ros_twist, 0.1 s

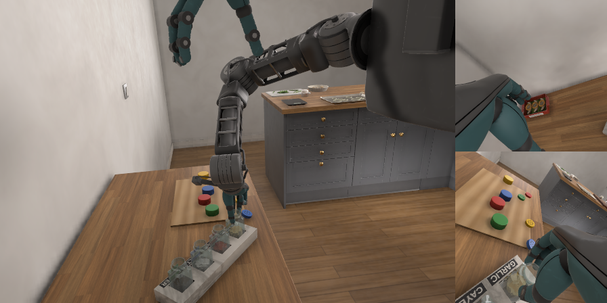R 305 -371 98, 0 0 -100, -62 -78 0, 34, tips 15 22 124, 24 71 125, 6 71 125, -10 43 56. L 454 -59 573, 0 0 -100, -100 0 0, 96, tips 15 12 123, 21 -106 124, 4 -106 125, -13 -107 122. Base. Camera 639 349 591, -39 -85 -35, -90 43 -6

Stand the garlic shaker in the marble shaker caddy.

right_twist: {linear: {x: -0.029, y: -0.082, z: 0.106}, angular: {x: 0.08, y: 0.02, z: 0.09}}
right_gripper: {position: 0.037}
right_thumb: {thumb_x: -0.006, thumb_y: -0.024, thumb_z: 0.002}
right_index: {index_x: 0.002, index_y: 0.015, index_z: 0.000}
right_middle: {middle_x: 0.000, middle_y: 0.025, middle_z: 0.002}
right_ring: {ring_x: 0.000, ring_y: 0.000, ring_z: 0.000}
left_twist: {linear: {x: 0.000, y: 0.000, z: 0.000}, angular: {x: 0.00, y: 0.00, z: 0.00}}
left_gripper: {position: 0.096}
left_thumb: {thumb_x: 0.000, thumb_y: 0.000, thumb_z: 0.000}
left_index: {index_x: 0.000, index_y: 0.000, index_z: 0.000}
left_middle: {middle_x: 0.000, middle_y: 0.000, middle_z: 0.000}
left_ring: {ring_x: 0.000, ring_y: 0.000, ring_z: 0.000}
cmd_vel: {linear: {x: 0.000, y: 0.000}, angular: {z: 0.00}}
